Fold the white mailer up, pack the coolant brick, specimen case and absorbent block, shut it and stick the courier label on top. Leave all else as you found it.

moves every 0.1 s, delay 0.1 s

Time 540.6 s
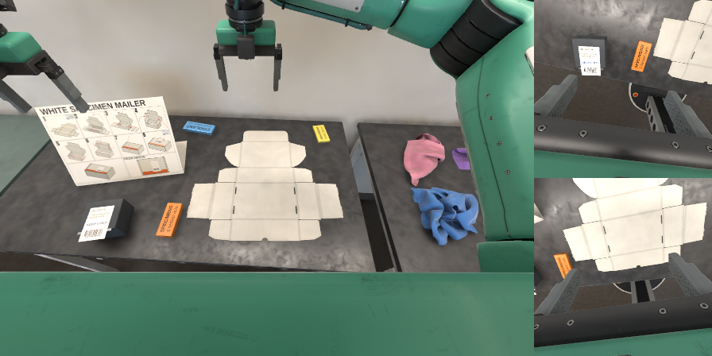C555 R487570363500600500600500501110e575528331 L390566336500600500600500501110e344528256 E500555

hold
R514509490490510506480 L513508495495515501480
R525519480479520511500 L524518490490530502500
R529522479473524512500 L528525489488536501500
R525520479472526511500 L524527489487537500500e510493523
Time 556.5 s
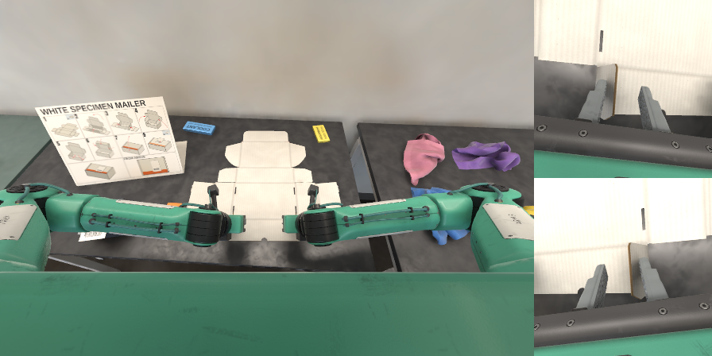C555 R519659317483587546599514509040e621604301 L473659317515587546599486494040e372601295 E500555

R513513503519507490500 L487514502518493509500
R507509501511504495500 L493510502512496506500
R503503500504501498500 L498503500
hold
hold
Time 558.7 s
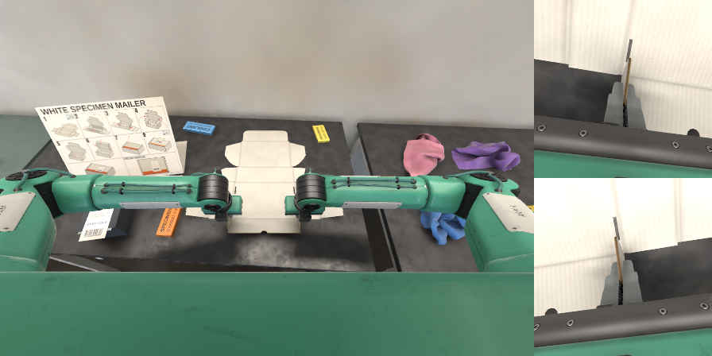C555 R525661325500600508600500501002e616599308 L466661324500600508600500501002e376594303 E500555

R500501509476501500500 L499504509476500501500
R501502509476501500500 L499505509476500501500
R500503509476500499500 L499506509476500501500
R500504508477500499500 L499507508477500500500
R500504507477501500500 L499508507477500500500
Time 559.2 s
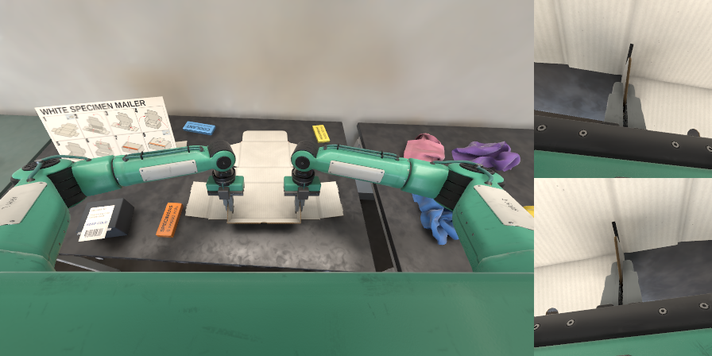C555 R525662330500594466600500502002e610599312 L466661329500594467600500501002e382595308 E500555

R500505507478501500500 L499509507477500501500
R500505506482500499500 L499509505481500501500
R500501499503500499500e500496502 L499504497502500501500
R501495490526500499500 L499498489525500500500
R501493485537500499500 L499496484537500500500e464485485
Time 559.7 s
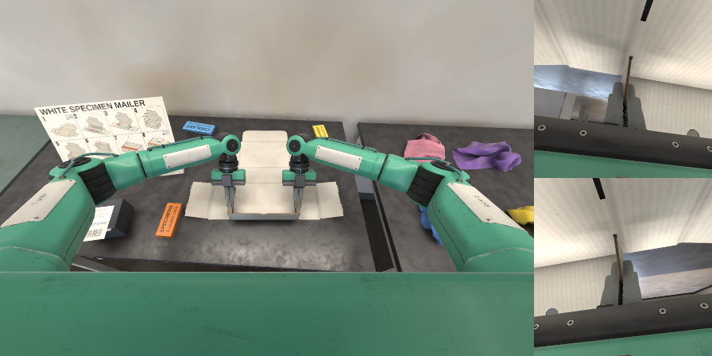C555 R524664332501579439600500501002e601602314 L466663331501580439600500501002e391598311 E500555

R501495483537499499500 L499497483537501500500
R501497484536499499500 L499499483536501501500
R501498486534500500522 L499500484533500500522
R501498491521500500500 L500499490520500500500
R499493496 L500495495
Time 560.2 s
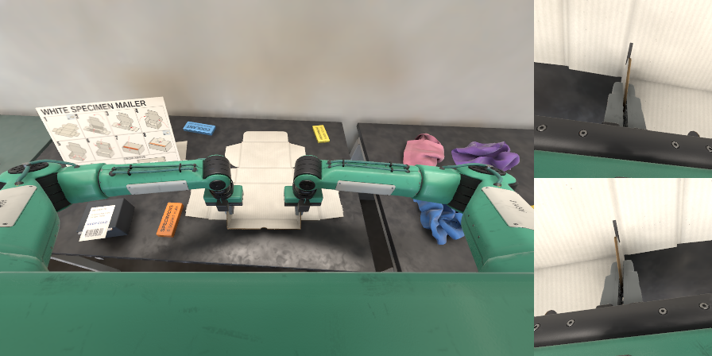C555 R525662326500600503600500501012e616598309 L466661325500600503600500502003e376594304 E500555

R499476500 L500477500
R500460501498500501540 L500461501499500499540e496480507
R501457509498500502540 L499457509498500498540
R502463520498500502535 L498463521498500499535
R503478534e499482509 L497479534498500499500
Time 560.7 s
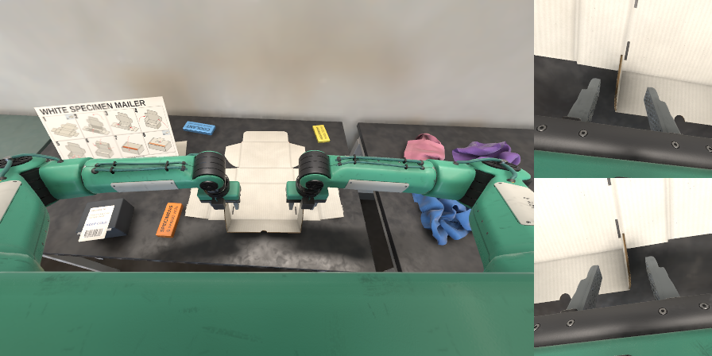C555 R525647327499600507600501501065e618592310 L466647326501600508600499502064e374587305 E500555

R505492544498500501500e497487508 L496493543498500499500
R506500547e494493507 L494500547498500499500
R508503546499500501500e494496506 L492503547
R511506544499500501500e494498505 L489506545499500499500
R513509544499500502500e493499505 L488509544
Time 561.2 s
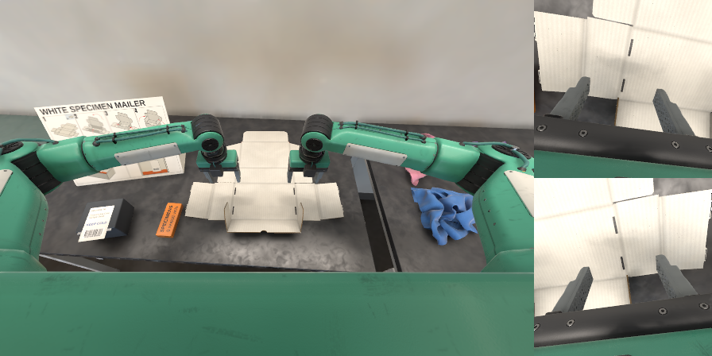C555 R527643349497600504600503501080e617586314 L463643348503600503600497502080e376582308 E500555

R514512543499500502500 L487512543499500499500
R514516539499500501500 L486516539499500499500
R512527527499500501500 L488527528499500499500
R508535515 L491535515500500499500
R504524505500500501500 L495525504
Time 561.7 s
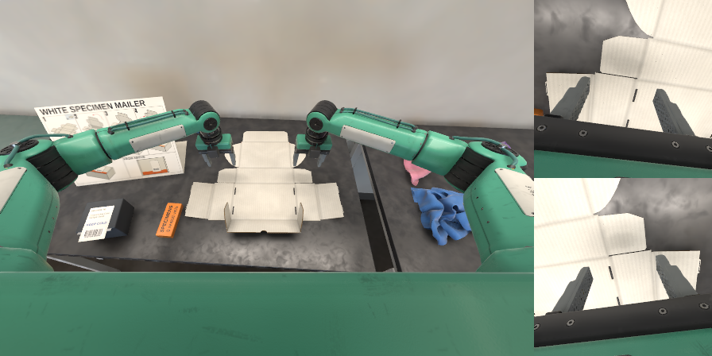C555 R534652371494600500600506501080e613588315 L456652370506600500600494502080e381585311 E500555

R502507500
hold
R500500498
hold
hold
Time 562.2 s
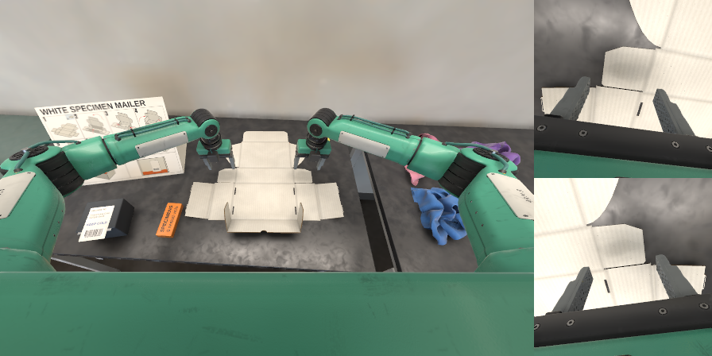C555 R535658373493600500600507501080e612591315 L454658371506600501600494502080e381588310 E500555

R500510499 L501511499
R500522499 L503523499500501500500e509509502
R499528499 L503528499e510511502
R499525500 L502525500e509511501
R499518498 L501518499
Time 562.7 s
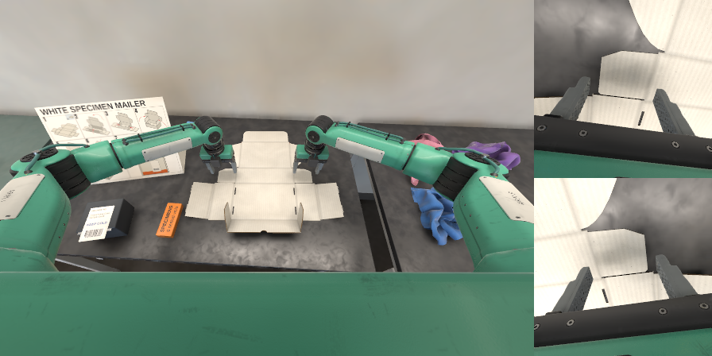C555 R535666373494600500600506501080e610594314 L455666372506600500600494501080e384591310 E500555

R500510499 L501510499500500500500
R500507499 L501507499
R499507499 L501507499
R497504499 L503504499
R495502499500500500500 L505503499
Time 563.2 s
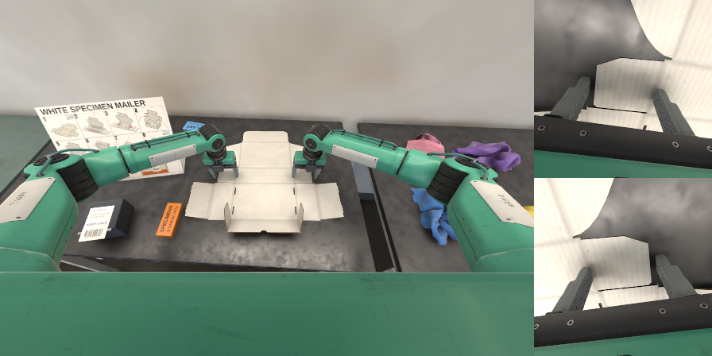C555 R535673373494600500600506501080e608597314 L456673372506600500600494501080e386594311 E500555

R493502499 L507503499
R491501499 L509501499
R492497499e496498504 L509497499
R494491499 L507492499
R493485499 L507485499
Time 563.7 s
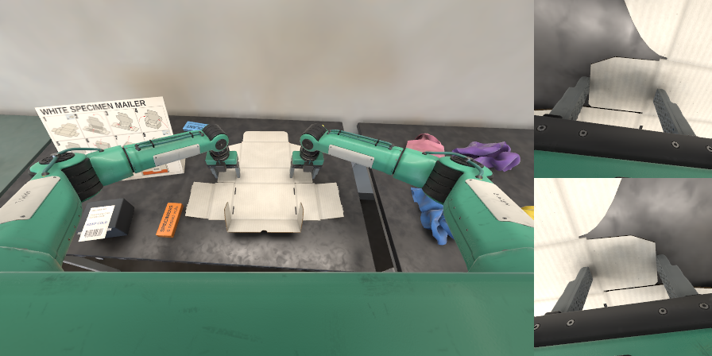C555 R533673373495600500600505501081e606597315 L457673372504600500600496501081e388594312 E500555

R490482498 L510482498
R487482498 L513482498
R486484498 L514484498
R484486498 L516485499
R485487498 L515486499
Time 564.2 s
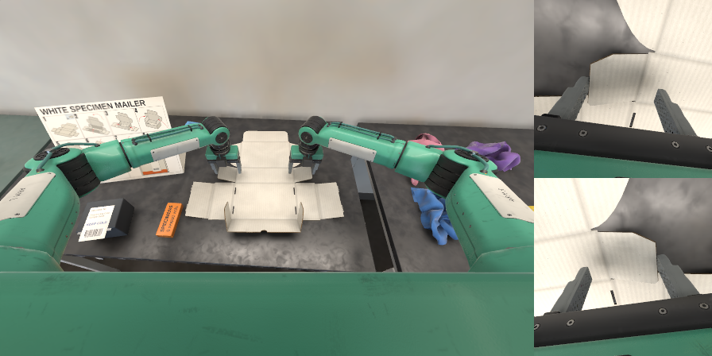C555 R531665373496600500600504501083e606594317 L459665372504600500600496501082e387591313 E500555

R497486498500499506500 L503486499500501493500e492495497
R513489498500499510460 L487489499500500490460e477495487
R528501498500500514460 L471501499500500487460
R532512498500500515500 L467512497500500485500
R522512498500500510500 L478512498500500490500
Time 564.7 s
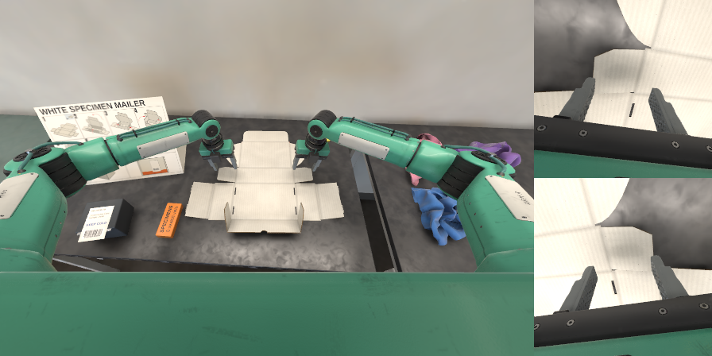C555 R535660373485599500599515501057e614593312 L456660371515599500599485501057e380589308 E500555

hold
R500500500 L500500500
hold
R500499499
hold
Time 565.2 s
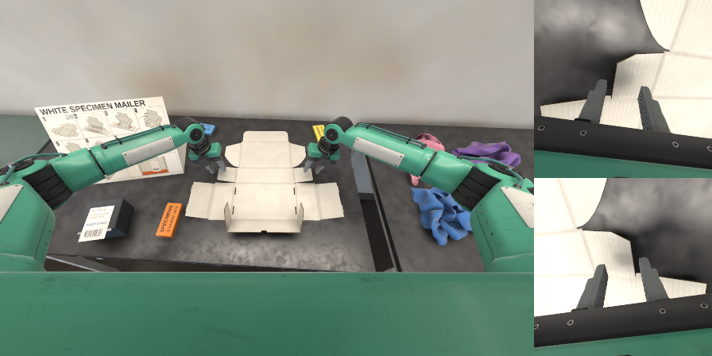C555 R540664373476597500597524501040e619595307 L450664371524597500597476501040e375592303 E500555

hold
hold
R501509499500500503500 L500509500500500497500
R502518499500500506500 L500517500500500494500
R500518499500501505500 L502518499500500495500
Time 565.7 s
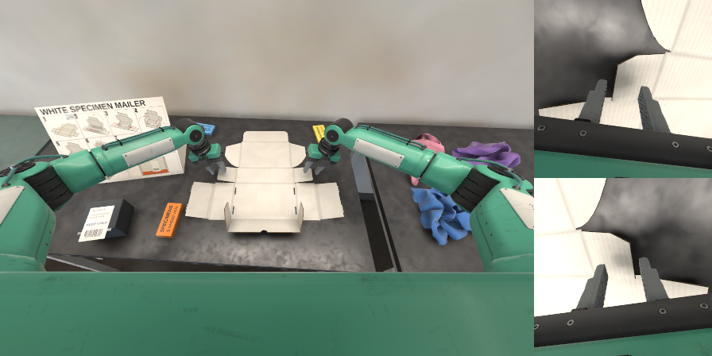C555 R541666373473596499596527501040e619596307 L450667372527596500596473501040e375592303 E500555

R496512500501501503500 L505512499501500497500
R493506499e494502504 L508506499
R491500499500500501500 L509500499500500499500
R490491499500499504500 L509491499500500496500
R492483499500500508500 L507482500500499492500
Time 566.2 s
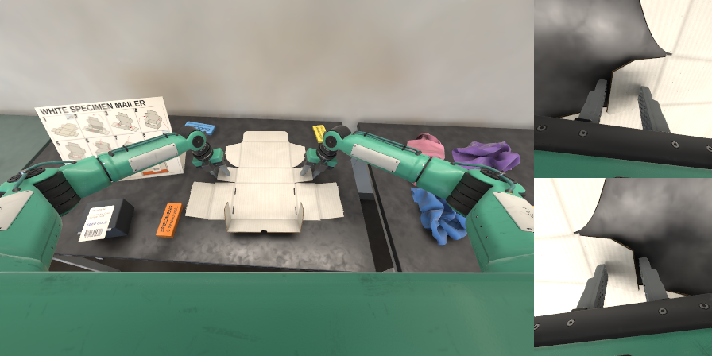C555 R537671373468595500595532501040e618599306 L453671372532595500595468501040e377596302 E500555

R492478499500500509500 L508477499500500491500
R490477499500500509500 L511477498500500491500e497497499
R486478499500500508500 L514479499500500492500e499497501
R484480499500500507500 L516481500500500493500e502498503
R481486500500500504500 L519486499500500495500
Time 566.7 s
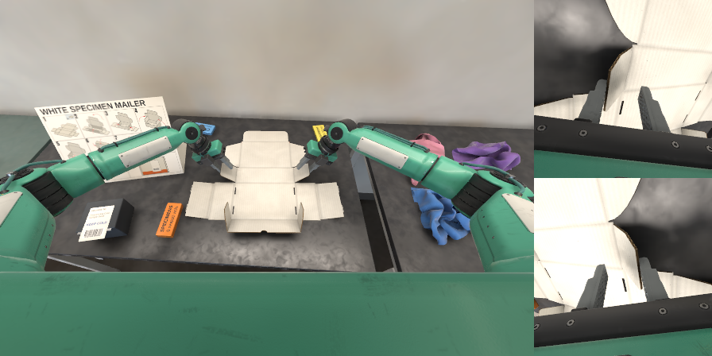C555 R531659373453588499588547501040e620598305 L460659372547588500588453501040e374595301 E500555

R480491500 L521491499
R479496499 L521496499500500501500
R478500499500500499500 L522500499500500502500
R478503499 L523503499
R478505499 L522505499
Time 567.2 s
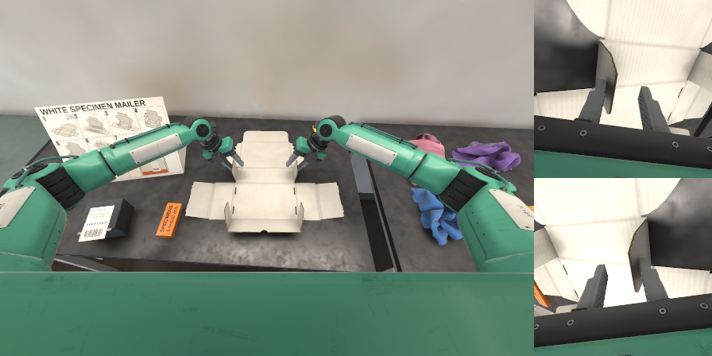C555 R520657373453588499588547501040e615599308 L470657372547588500588453501040e379596305 E500555

R479508499 L520507499
R481510499e484504508 L520509498
R482512498 L518512498501500499500
R485514499501500502500 L516514499501500498500
R488514499 L511513499500500498500
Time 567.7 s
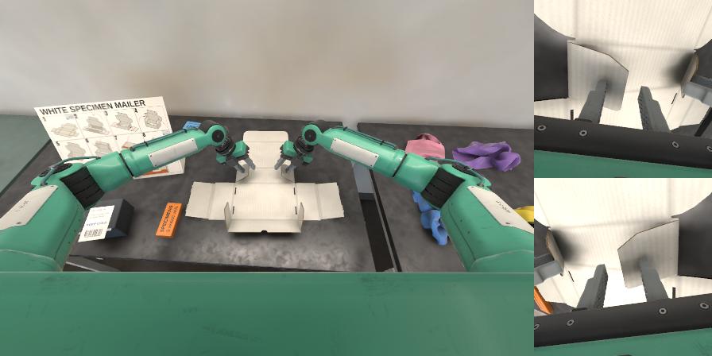C555 R510662373453588499588547501040e607602312 L481662372548588501588452501040e386599308 E500555

R493511499500500502500 L507511499500500498500
R496508499 L505509499
R498505499499500500500 L503506499499500500500
R501497500493500496500 L499497500492500505500
R506489500486499491500 L494489500485501509500
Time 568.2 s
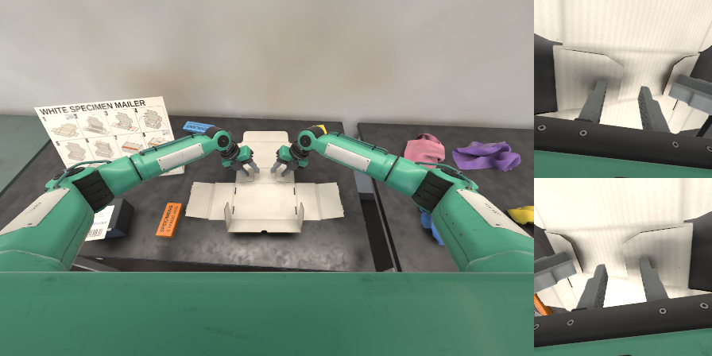C555 R507667373452587498587548500040e603605312 L484667372549587499587451502040e390603308 E500555

R511483501482498487500 L488484501482502513500e523479523
R516482501481497485500 L483483500482503515500
R520484500481496484500 L480485500482504516500
R523489498482495485500 L478490499482505516500
R524495498482494486500 L477495499482506515500
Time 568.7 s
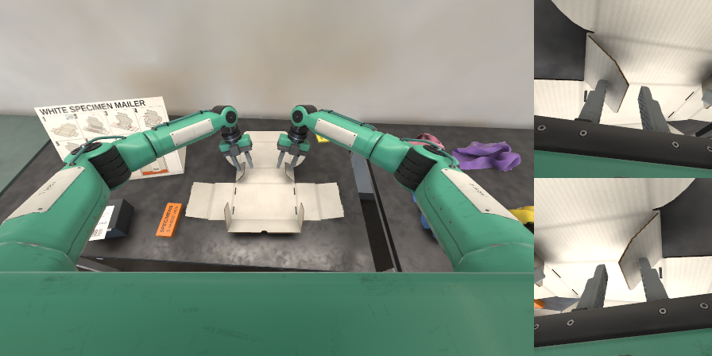C555 R515660373476591466597523493040e591596322 L476660372525591466597477510040e402594319 E500555

R523500498482494487500 L478500499482507513500
R517507499483494489500 L482508498483507511500
R512513499484494491500 L487514498484506509500
R507511497489495494500 L492512497489504506500
L497504497496502503500
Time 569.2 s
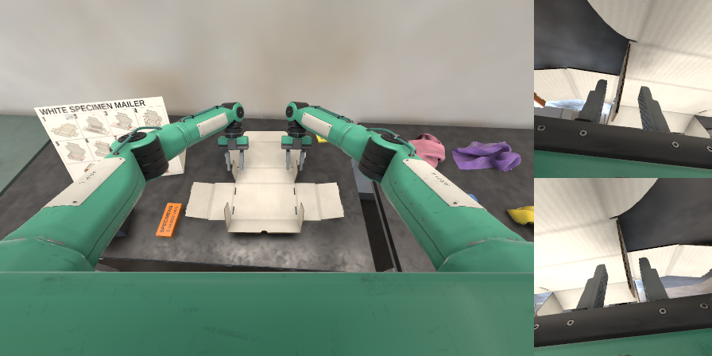C555 R524664373499578437600501500040e569593327 L467664372503577437600498502040e424592325 E500555

hold
hold
R501499498500500500500
hold
R500499498500500500460 L500499498500500500460
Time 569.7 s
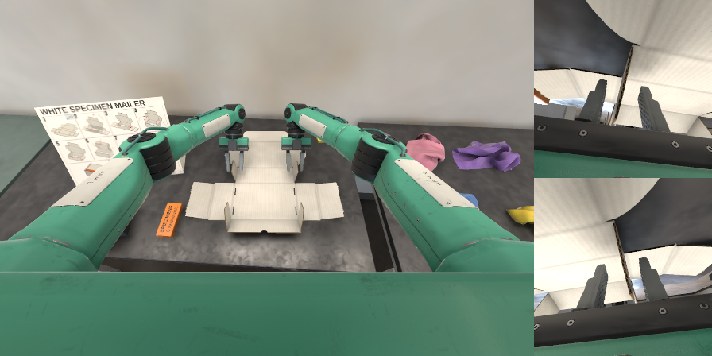C555 R525664373501577436600500501040e564593328 L466664372501577436600500501040e429593326 E500555

R500499497 L501499497
R501499496 L501499496
hold
hold
hold
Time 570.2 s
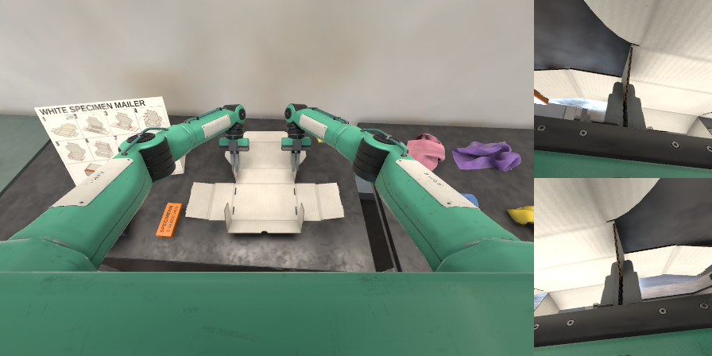C555 R525665372501577436600500501002e565594328 L467665371501576436600500501002e428593326 E500555

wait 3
L500498497
hold
hold
R501498495508500500500 L499498496508500500500
R501496492515500500500e547496497 L499496493516500500500
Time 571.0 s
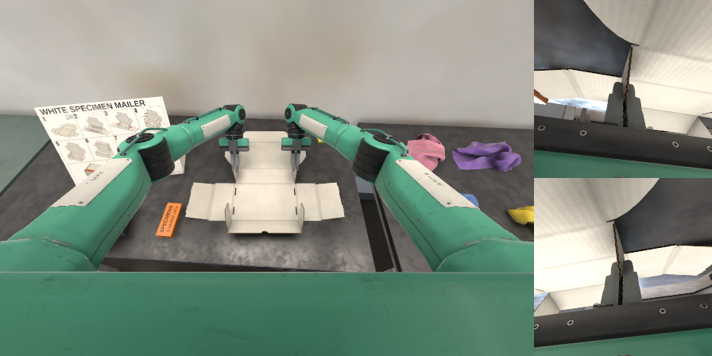C555 R525664372501577437600500501002e565594327 L467664371501577436600500501002e428593326 E500555

R501495490519500500500 L499494491520500500500e450490494
R501496489521500499500 L500494490522501500500e455490492
R501497489524500499500 L500495490524501500500e456492488
R501498488526499499500 L500495489525501500500e460493487
R501499488526499500500 L500496488526501500500e465494487
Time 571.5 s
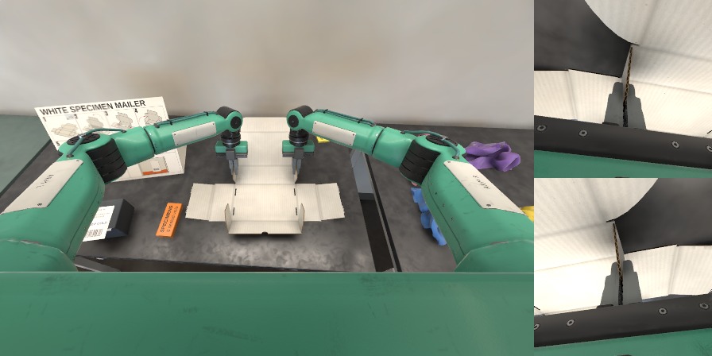C555 R525661368501596472600500501002e592591324 L467662367500596472600500502002e401589321 E500555

R502501488526499500500 L500498488525501500500e470496486
R502502488526500499500 L500499489525501500500e475498487
R502504488526500499500 L500500488525501500500e479501487
R501505488525500499500 L500502488524501500500e483505487
R501507488525500499500 L501503488523501501500e488509488
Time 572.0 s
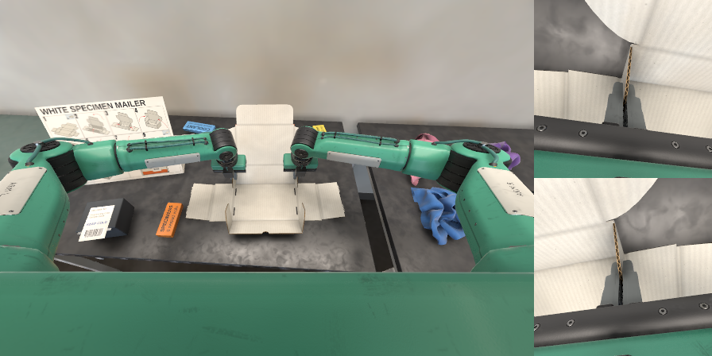C555 R525660363500598520600500501002e609589318 L466661361500598521600499502002e384587313 E500555

R501507489522499500500 L501503489520500501522e492510490
R501506493512499500500e505512491 L501501492511501500500
L500494495
L499483492
L499474488
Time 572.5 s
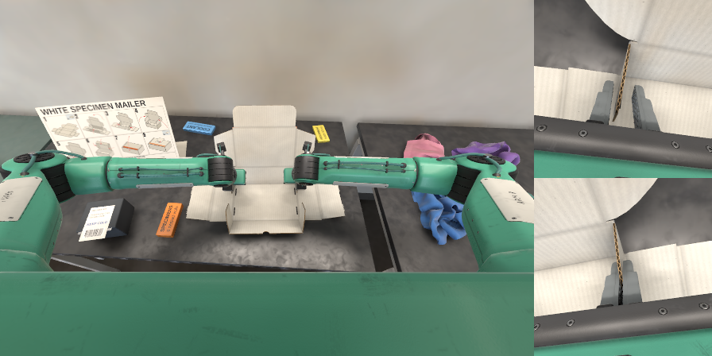C555 R525661360499589545600500501002e614593313 L467660357500589545600500501024e379590308 E500555

L500470485
L500472485498504501500e493485501
L499480485495517502500e487479498
L497487485492529502540e483476494
L497491484490533503540
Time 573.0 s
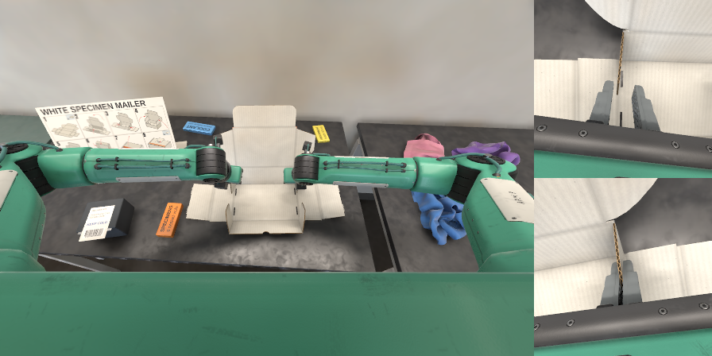C555 R525661360499589545600500501002e614593313 L466647349506592539599501484024e375582308 E500555

L497492483491534504540
L498495482492534506540
L499498482492534507529
L500499482493534508500
L500501482495534508500e507487509
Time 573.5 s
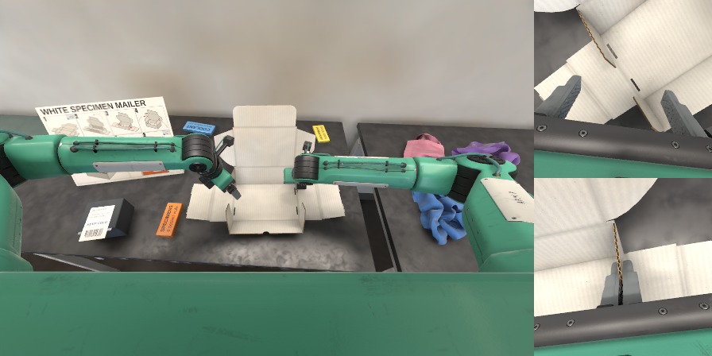C555 R525661360500589545600500501002e614593313 L465644340514598516569502427101e370572306 E500555

L500502481496535509500
L500502481497535510500
L501503481498534510500
L500503484499530509500
L500501491500517505500
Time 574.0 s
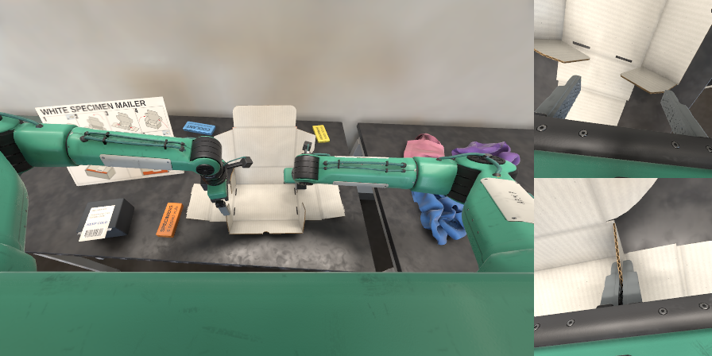C555 R525661360500589545600500501002e614593313 L465646330503600504511504401101e375567311 E500555

L500499497500505502500
hold
hold
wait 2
L500500500
L501500501
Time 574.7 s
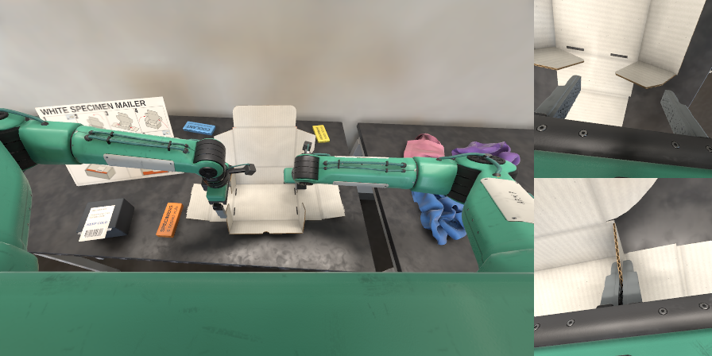C555 R525661360500589545600500501002e614593313 L465646329500600504501504400101e377567313 E500555

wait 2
L500500499
hold
L500506497502499500500
L500514495503498500500
L500513503
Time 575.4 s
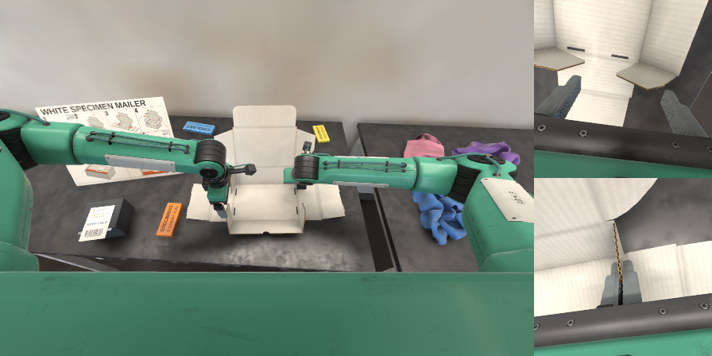C555 R525661360500589545600500501002e614593313 L465648328500600506502506400101e377569313 E500555

L500505515499500500500
L500501521e504496504
L500500521e505497504
L500502520502500500500e504499503
L500503519504500500500e504499503
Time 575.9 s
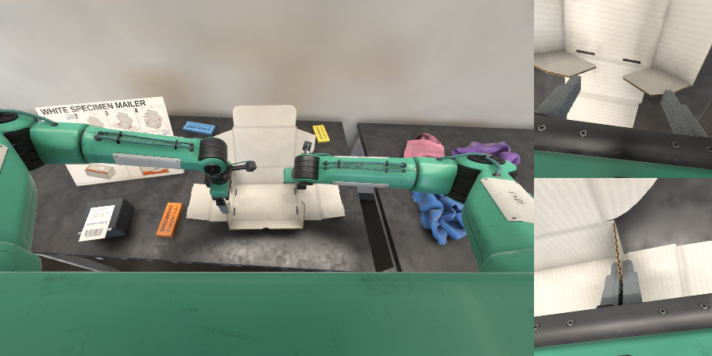C555 R525661360499589545600500501002e614593313 L465650336500600504503504400101e378568314 E500555

L500505515502500500500
R501504498499500500522 L499507509496500500500
R501503498 L499508503495500500500
R500501497 L500508500499500500480
R499487494 L500510498
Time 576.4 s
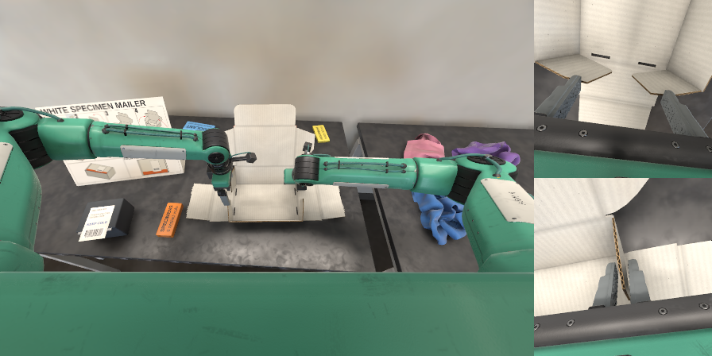C555 R525662359499590544600500501024e614593313 L465651342500600501503501400101e380568315 E500555

R500475488 L499510498500500500477
R500468485 L499511497
R500468484e505486503 L499510497499500501484
R514477487498499500500e517483495 L499512497
R535488492495499502476 L500511498499500500486
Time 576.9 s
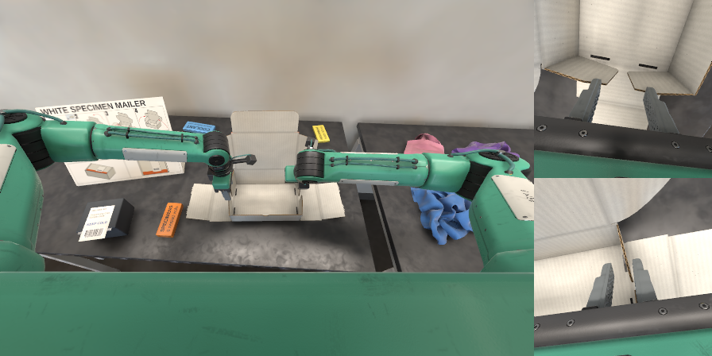C555 R525650353499590544600500501024e616588313 L465654342500600502503502400047e380569316 E500555

R548498494493500503500 L500512498
R550504494493500503500 L500509498499500500494
R547511495493499503500 L500509498
R544518496494499503500e528489470
R542523496494499502500e523492473
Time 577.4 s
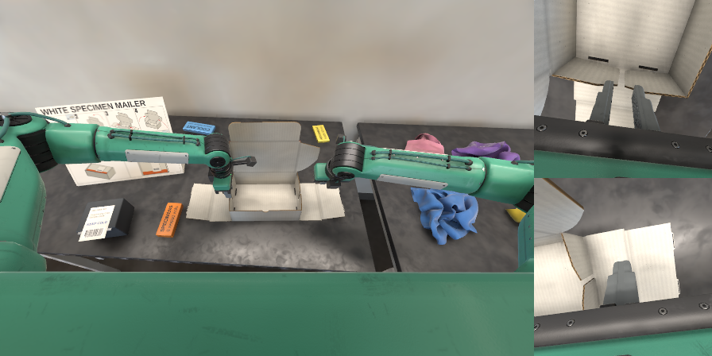C555 R548649350495594534600505502000e636582298 L465656342501600501503501400024e380571316 E500555

R541526496493500502500e518497475
R540527496493500503500e515498477
R539526497494499503500e513496480
R528518497496499502500
R512507498
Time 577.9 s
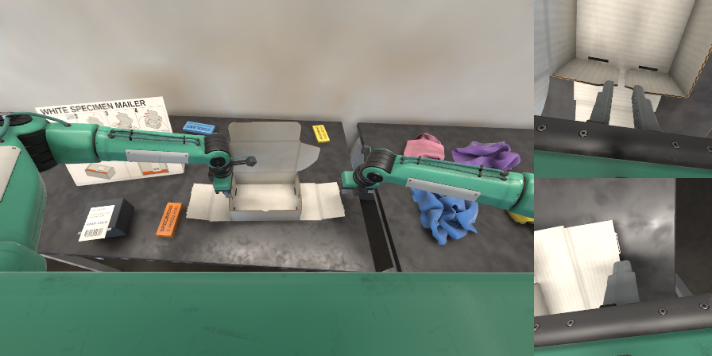C555 R570663349490597522599510503000e646578285 L465656342501600501503501400024e380571316 E500555

hold
hold
hold
hold
hold
R498499500
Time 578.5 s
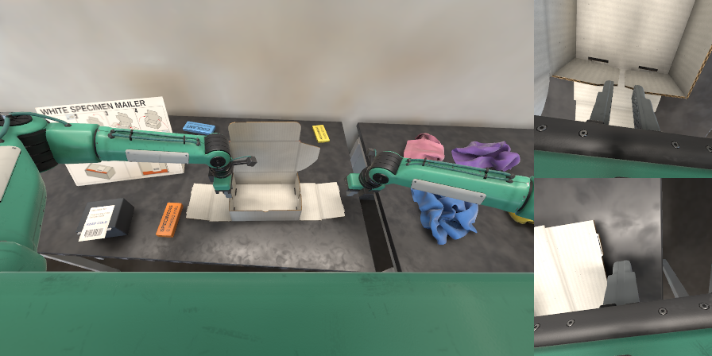C555 R574665349489597521599511503000e647578283 L465656342501600501503500400024e381571316 E500555

hold
hold
R499506498498500504500 L499508499
R498512497496500508500 L499510499
R498515496495500509500
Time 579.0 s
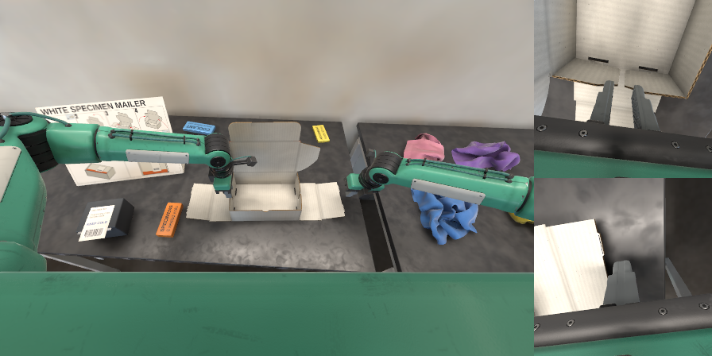C555 R573667349485597519599515503000e648578283 L465656343501600501503501400023e381571316 E500555

R496514497495500509500
R490508498
R485500499499500503500
R485491500501500505500
R488484501502500509500
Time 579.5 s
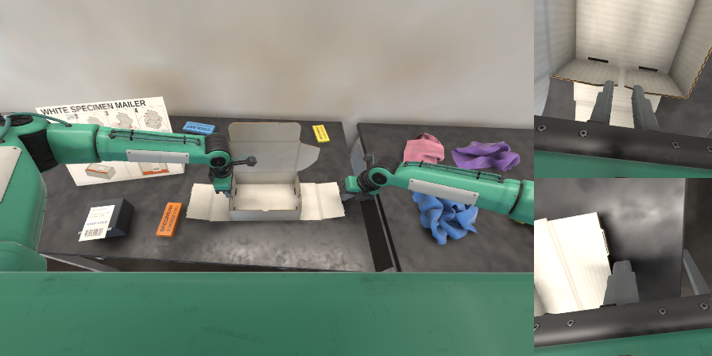C555 R569671348474596513596526502000e647581283 L465656343501600500503500400023e381571316 E500555

R487481501502501511500
R485482501502501511500
R482483502502501511500
R481485502502501509500
R481486501503501506500
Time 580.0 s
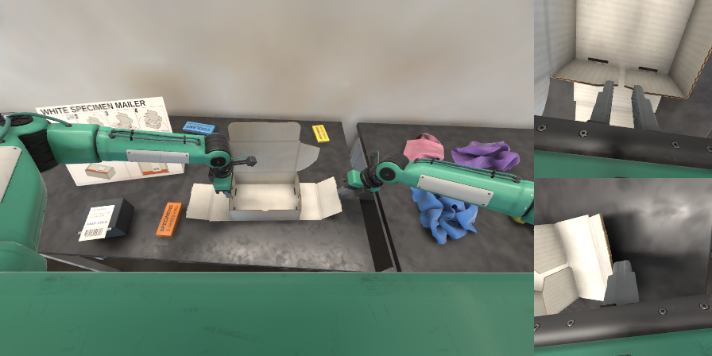C555 R562662348456588517590544502000e649580279 L465656343501600500503500400023e380571316 E500555

R481488501
R480491501502501500500 L498510499
R481497502503502500500e494502510 L498510499
R486512503505503500500
R493526506507504500500
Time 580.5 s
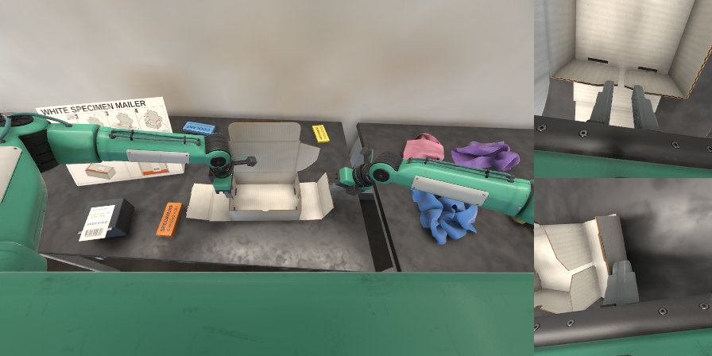C555 R553658349454586523588547502000e648580282 L465657343501600500503500400023e381571316 E500555

R499530507508504498500 L498510499500500501500
R500524506508504495500
R496504503509504489500
R493485501510504485500
R494484501507503490500
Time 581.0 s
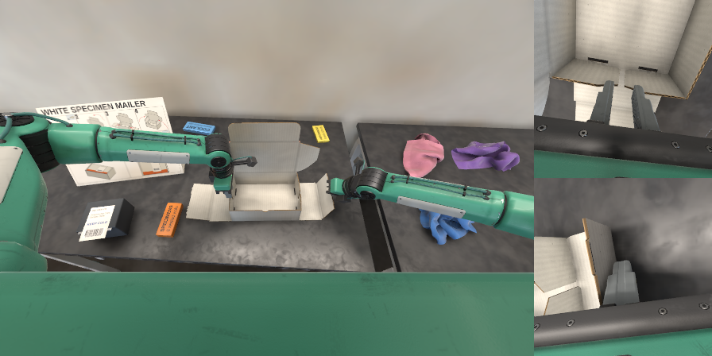C555 R551667351465585539593537503000e644588282 L465657343500600500503500400024e381571316 E500555

R498493501503501496500 L498510499
hold
hold
hold
R496489500503502505500
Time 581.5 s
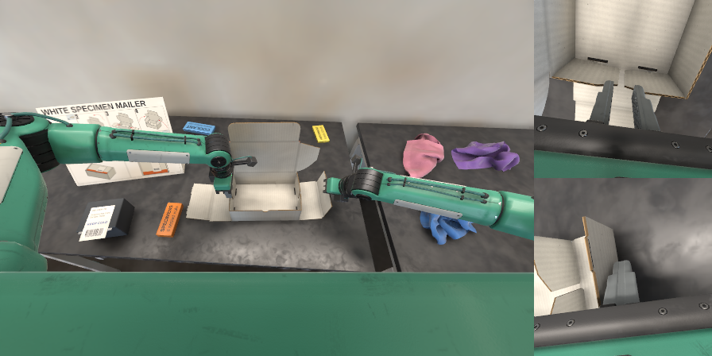C555 R551664352471585543595531503000e644589283 L465657343500600500503500400024e381571316 E500555

R494478500506503511510
R493476500505502518500
R490478500502501522513
R485479500500500521500
R478481500500500517517
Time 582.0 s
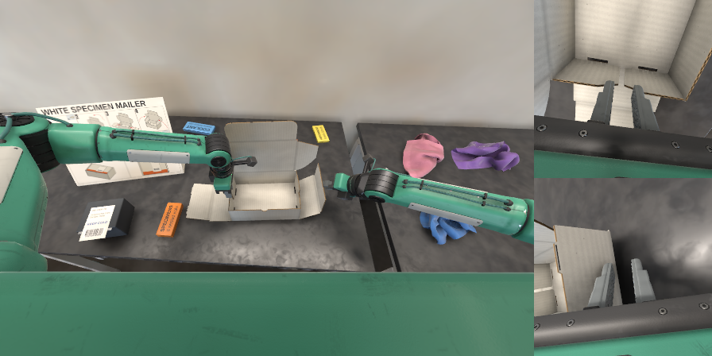C555 R547654352450572549583556502022e648587276 L465657343500600500503500400023e381571316 E500555

R469487500500500513500e494508507
R461493500500500510517e487519513
R456500500e480527518
R457505499500500499505e476529521
R468510499501500491500
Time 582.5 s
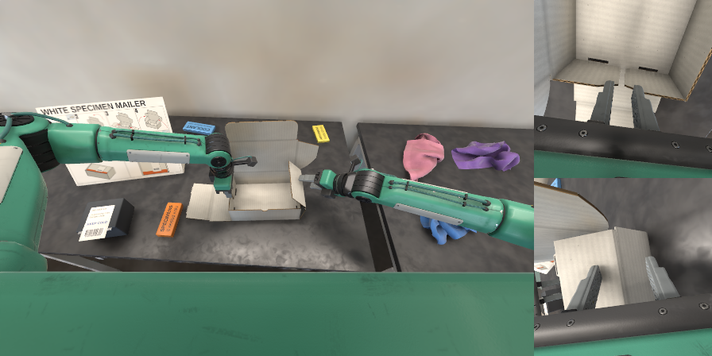C555 R529649351438562548571570502061e644593280 L465656343500600501503501400023e381571316 E500555

R480515499501499484500
R486517499500499474500
R489518499500500465504
R494520500500500462500e452507547
R499521500500500462494
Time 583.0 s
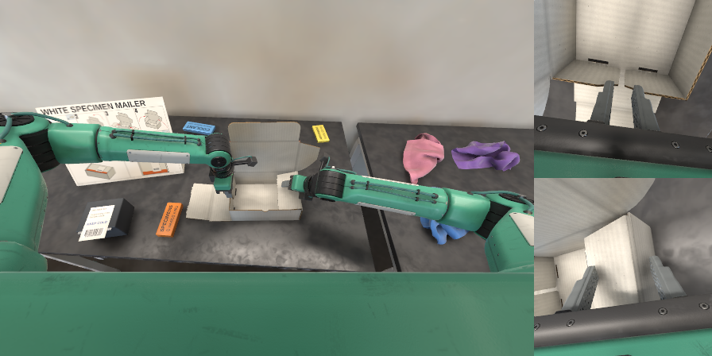C555 R519657351469581550594534503065e627603295 L465656343500600501503501400023e381571316 E500555

R505518500500500470500
R509515500500500479492
R512511500500500487500
R511507499500500492492
R510503500
